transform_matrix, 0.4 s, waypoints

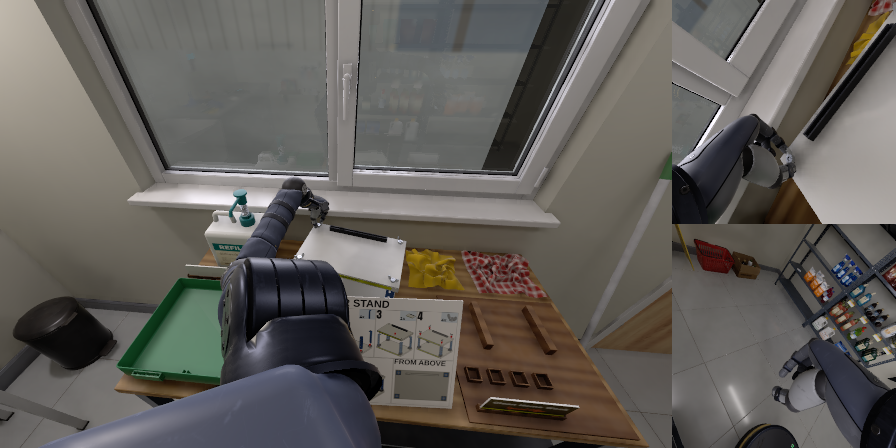R 587 -104 308, 0 -1 -100, 13 -99 1, 7, tips 15 31 125, 16 62 125, 6 44 75, -9 41 66, -21 39 59. L 240 792 214, -5 7 -100, -81 -59 0, 7, tips 15 -31 125, 15 -62 125, 6 -43 74, -10 -40 66, -22 -39 59. Base. Head 72 39. Camera 76 82 796, 24 74 -63, 95 -31 0
right matrix: 0.992 0.130 -0.004 0.587 0.130 -0.991 -0.010 -0.104 -0.005 0.010 -1.000 0.308; gripper: 0.007; thumb: 0.015 0.031 0.125; index: 0.016 0.062 0.125; middle: 0.006 0.044 0.075; ring: -0.009 0.041 0.066; little: -0.021 0.039 0.059
left matrix: 0.585 -0.809 -0.055 0.240 -0.806 -0.588 0.070 0.792 -0.089 0.003 -0.996 0.214; gripper: 0.007; thumb: 0.015 -0.031 0.125; index: 0.015 -0.062 0.125; middle: 0.006 -0.043 0.074; ring: -0.010 -0.040 0.066; little: -0.022 -0.039 0.059
base: 0.000 0.000 0.000
head: 1.257 0.681

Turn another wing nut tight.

right matrix: 0.992 0.130 -0.004 0.588 0.130 -0.991 -0.010 -0.104 -0.005 0.010 -1.000 0.307; thumb: 0.015 0.031 0.124; ring: -0.009 0.041 0.065
left matrix: -0.147 -0.989 0.026 0.240 -0.980 0.149 0.135 0.792 -0.137 -0.006 -0.991 0.214; gripper: 0.005; thumb: 0.014 -0.033 0.125; index: 0.015 -0.063 0.125; little: -0.021 -0.039 0.059
head: 1.255 0.681
